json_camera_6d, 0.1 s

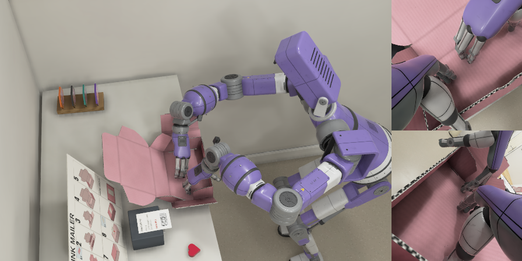R -62 132 1914, -22 68 70, 20 73 -65, 96, tips 15 -12 122, 20 103 125, 4 106 125, -12 107 121. L 27 199 1833, 26 54 80, 96 -25 -15, 96, tips 15 14 122, 21 -103 125, 4 -103 125, -13 -104 121. Base. Camera 1559, 1 -65 -76
{"right": {"position": [-0.062, 0.132, 1.914], "rotation": [0.956, 0.003, 0.293, 0.197, 0.735, -0.649], "gripper": 0.096, "thumb": [0.015, -0.012, 0.122], "index": [0.020, 0.103, 0.125], "middle": [0.004, 0.106, 0.125], "ring": [-0.012, 0.107, 0.121]}, "left": {"position": [0.027, 0.199, 1.833], "rotation": [-0.122, -0.803, 0.583, 0.957, -0.252, -0.146], "gripper": 0.096, "thumb": [0.015, 0.014, 0.122], "index": [0.021, -0.103, 0.125], "middle": [0.004, -0.103, 0.125], "ring": [-0.013, -0.104, 0.121]}, "base": [0.000, 0.000, 0.000]}

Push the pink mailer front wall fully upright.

{"right": {"position": [-0.062, 0.139, 1.924], "rotation": [0.958, -0.008, 0.287, 0.199, 0.737, -0.646], "gripper": 0.087, "thumb": [0.019, -0.007, 0.123], "index": [0.023, 0.091, 0.128], "middle": [0.004, 0.107, 0.125], "ring": [-0.012, 0.107, 0.121]}, "left": {"position": [0.027, 0.204, 1.837], "rotation": [-0.127, -0.798, 0.589, 0.930, -0.303, -0.210], "gripper": 0.085, "thumb": [0.016, 0.007, 0.124], "index": [0.021, -0.103, 0.125], "middle": [0.004, -0.103, 0.125], "ring": [-0.013, -0.104, 0.121]}, "base": [0.000, 0.000, 0.000]}
